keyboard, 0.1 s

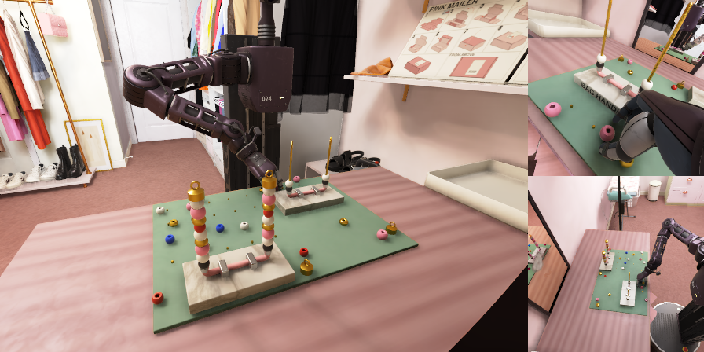R 35 339 698, 33 91 26, 62 0 -78, 22, tips 13 16 105, 13 64 106, 5 37 62, -8 33 56, -18 33 50. Base. Camera 370, 0 41 91, 100 -1 0

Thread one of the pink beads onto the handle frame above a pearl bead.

> d1 f3 w1
